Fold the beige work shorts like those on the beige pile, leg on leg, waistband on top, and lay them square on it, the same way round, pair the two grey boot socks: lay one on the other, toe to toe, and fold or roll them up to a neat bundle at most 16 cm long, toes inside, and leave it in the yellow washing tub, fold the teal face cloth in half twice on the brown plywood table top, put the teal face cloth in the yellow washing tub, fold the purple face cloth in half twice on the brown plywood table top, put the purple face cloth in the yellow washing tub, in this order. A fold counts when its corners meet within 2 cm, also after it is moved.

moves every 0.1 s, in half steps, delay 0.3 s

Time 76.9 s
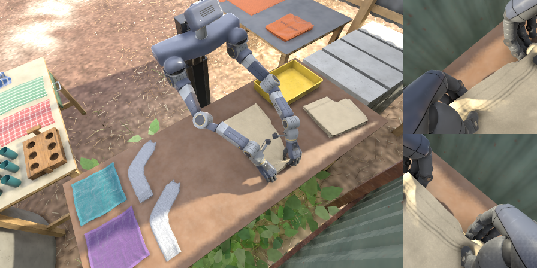C557 R568785363509599512569502428005t517546617i520562622m504569623r487573621l472574609e481729421 L597785381486599496466499594005t518455617i521438622m504431623r488427622l472426609e584734486

R491504505t498487505i500503502r501500500 L497506510t498512505i500499501m500500501r499500500
R491506505t498485505i500505502m500502502r500501500l500503500 L497508510t498515505i500496501r500498500l501497500
R492506507t498489504i500502501m500499502r500499500l500499500 Lt498511504i500499501m500502501r500501500l501500500
R492508507t499497502i500499500m500501501r500495500l500495500 L497510510t499505502m500500501r500504500l500504500
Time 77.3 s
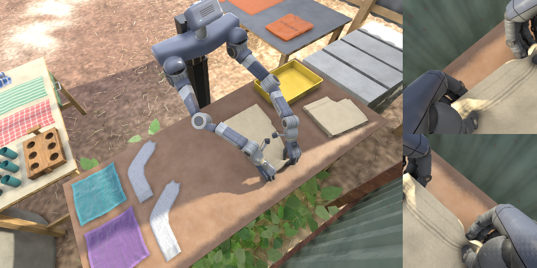C557 R568785363510599512569502428004t517543619i521560623m504564623r487565621l472566609e480730420 L596785382486599495466500594005t517456619i521438624m504435624r488435622l472434610e584735487

R492508507t500507498i500493498m500499499 L497512510t500493498i500506498m500502499
R491508508t501517494i500488496m500496498r500496500l500496500 L497512510t501480492i499513495m500506497r500504500l500504500
R491508505t503525488i500485494m500493497 L497512510t503472486i499518493m500510496
R492506504t503525487i499485494m500492497 L498510509t503475487
